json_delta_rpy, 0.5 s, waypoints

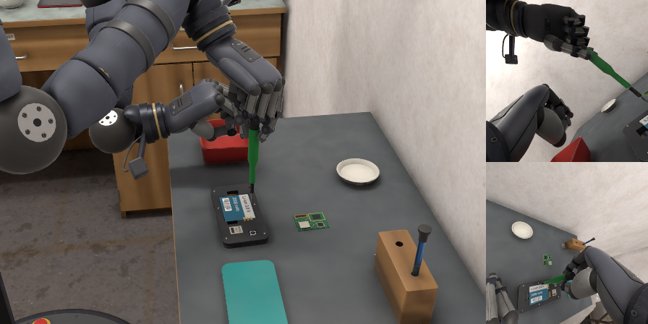R 469 -90 1021, -4 -15 -99, 93 -38 2, 3, tips 14 34 124, 16 59 125, 6 45 63, -10 43 56, -22 42 50. L 456 31 962, 82 31 -49, -51 -1 -86, 0, tips 21 -44 80, 18 -48 125, 6 -43 74, -10 -40 67, -22 -39 60. Base. Camera 509 -868 1489, -6 83 -56, 100 7 -1

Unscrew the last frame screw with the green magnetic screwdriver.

{"right": {"position": {"x": -0.3, "y": -0.1, "z": 0.6}, "grip": 0.00, "thumb": {"thumb_x": 4.3, "thumb_y": 18.9, "thumb_z": -6.9}, "index": {"index_x": 2.9, "index_y": -17.6, "index_z": -7.1}, "middle": {"middle_x": 0.0, "middle_y": 0.1, "middle_z": 0.0}, "ring": {"ring_x": -0.3, "ring_y": -0.6, "ring_z": -0.3}, "little": {"little_x": 0.4, "little_y": 0.0, "little_z": 0.0}}, "left": {"position": {"x": -0.2, "y": -0.1, "z": 0.2}, "thumb": {"thumb_x": 0.1, "thumb_y": 0.3, "thumb_z": -0.5}, "index": {"index_x": -0.4, "index_y": 0.3, "index_z": -0.3}, "middle": {"middle_x": 0.0, "middle_y": 0.2, "middle_z": 0.5}, "ring": {"ring_x": 0.0, "ring_y": 0.0, "ring_z": -0.1}, "little": {"little_x": 0.3, "little_y": -0.2, "little_z": 0.1}}, "base": {"forward": 0.2, "left": -0.1, "turn_left": 0.0}}
